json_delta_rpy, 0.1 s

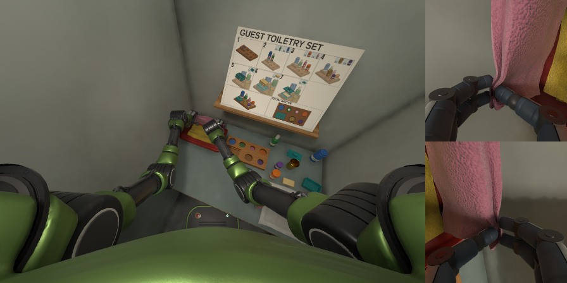R 683 -56 931, 81 -34 -47, 43 -18 88, 0, tips 0 -7 141, 12 11 146, -12 9 145. L 758 126 931, 81 -34 -47, -43 18 -88, 1, tips 0 7 141, 12 -12 146, -12 -11 146. Base. Head 0 60. Camera 101 1 1712, 49 0 -87, 0 -100 0

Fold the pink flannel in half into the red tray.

{"right": {"position": {"x": -2.1, "y": 1.0, "z": -2.3}, "rotation": {"roll": 0.3, "pitch": 0.8, "yaw": 0.0}}, "left": {"position": {"x": -1.7, "y": 1.0, "z": -2.3}, "rotation": {"roll": 0.3, "pitch": 0.6, "yaw": 0.0}, "grip": 0.00}}
